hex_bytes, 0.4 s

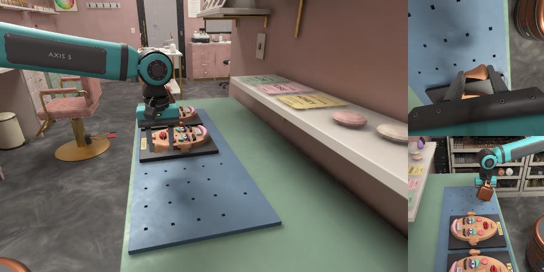R -127 317 587, 0 100 0, -98 0 -22, 47. Camera 418, 0 43 90, 100 1 0

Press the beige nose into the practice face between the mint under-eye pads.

3A36758058008007FFAAE
